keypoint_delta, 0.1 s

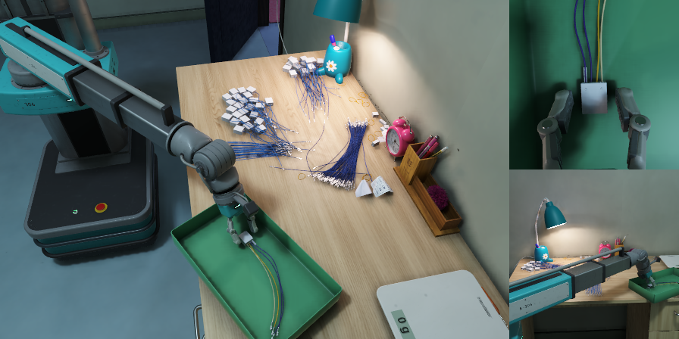R -29 735 475, 31 88 -37, -77 0 -63, 37. Camera 765, -1 74 68, 100 1 0

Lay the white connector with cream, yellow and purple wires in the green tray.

R499471502501500499501500498
